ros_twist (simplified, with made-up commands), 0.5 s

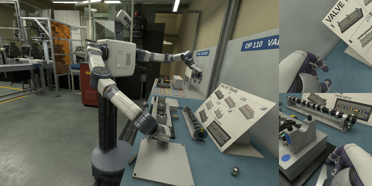R 623 -157 874, -44 32 -84, 58 82 0, 46, tips 16 5 124, 15 88 125, 7 44 74, -10 40 66, -21 39 59. L 544 420 1103, 0 0 -100, -95 -30 0, 0, tips 16 -48 121, 21 -80 125, 6 -43 74, -10 -40 66, -22 -39 59. Base. Camera 939 -646 1270, -67 69 -28, 71 71 7

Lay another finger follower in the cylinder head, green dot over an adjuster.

right_twist: {linear: {x: 0.000, y: 0.000, z: 0.000}, angular: {x: 0.00, y: 0.00, z: 0.00}}
right_gripper: {position: 0.022}
right_thumb: {thumb_x: 0.000, thumb_y: 0.002, thumb_z: 0.000}
right_index: {index_x: 0.000, index_y: -0.012, index_z: 0.002}
right_middle: {middle_x: 0.000, middle_y: 0.000, middle_z: 0.000}
right_ring: {ring_x: 0.000, ring_y: 0.000, ring_z: 0.000}
right_little: {little_x: 0.000, little_y: 0.000, little_z: 0.000}
left_twist: {linear: {x: 0.000, y: 0.000, z: 0.000}, angular: {x: 0.00, y: 0.00, z: 0.00}}
left_gripper: {position: 0.000}
left_thumb: {thumb_x: 0.000, thumb_y: 0.000, thumb_z: 0.000}
left_index: {index_x: 0.000, index_y: 0.000, index_z: 0.000}
left_middle: {middle_x: 0.000, middle_y: 0.000, middle_z: 0.000}
left_ring: {ring_x: 0.000, ring_y: 0.000, ring_z: 0.000}
left_little: {little_x: 0.000, little_y: 0.000, little_z: 0.000}
cmd_vel: {linear: {x: 0.000, y: 0.000}, angular: {z: 0.000}}
